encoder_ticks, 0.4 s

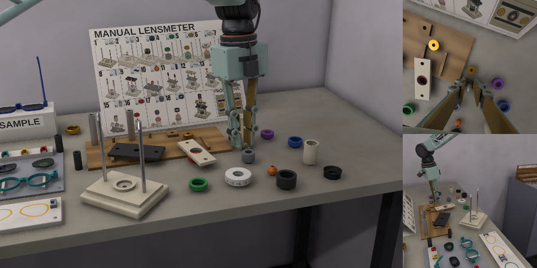R joints -19 69 52 -7 63 127, 1008 306 26, -3 -12 -99, 97 -25 0, 24. Torso joints 203. Base. Camera 194 -435 547, 61 67 -42, 74 -67 -1
1828,2830,2643,1974,2767,3493,24,203,0,0,2048

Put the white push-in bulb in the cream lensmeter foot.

1829,2830,2646,1974,2762,3488,14,203,0,0,2048
